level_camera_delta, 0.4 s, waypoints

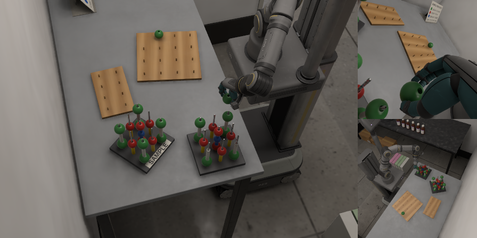R 177 1276 903, 0 100 1, -57 0 82, 31, tips 13 17 104, 18 61 105, 4 62 105. Base. Camera 1484, 1 84 54, 100 -1 0

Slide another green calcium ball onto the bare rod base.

R528506387499471500485t500513497i500492498m500495499 B500500500
